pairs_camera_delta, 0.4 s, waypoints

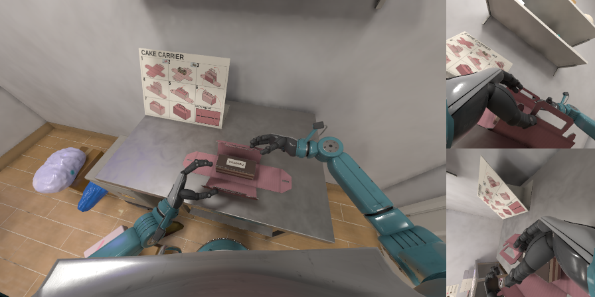R 109 -16 511, -96 14 -22, -26 -32 91, 51, tips 6 -11 122, 21 54 125, 4 56 126. L -37 90 455, 97 -18 15, 20 96 -21, 69, tips 14 -5 124, 21 -88 126, 4 -89 125. Base. Head -2 54. Camera 543, 0 -58 -81

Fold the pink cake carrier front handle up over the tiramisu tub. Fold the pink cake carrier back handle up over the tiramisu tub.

R: position x=+0 y=+0 z=+0 grip=-4 thumb thumb_x=+0 thumb_y=+0 thumb_z=+0 index index_x=+0 index_y=+0 index_z=+0 middle middle_x=+2 middle_y=-8 middle_z=-2 | L: position x=+13 y=-58 z=+9 rotation rx=+9.1 ry=+2.2 rz=-0.9 grip=-1 thumb thumb_x=+0 thumb_y=-1 thumb_z=+1 index index_x=+0 index_y=+0 index_z=+0 middle middle_x=+0 middle_y=+0 middle_z=+0 | base forward=+0 left=+0 turn_left=+0.0
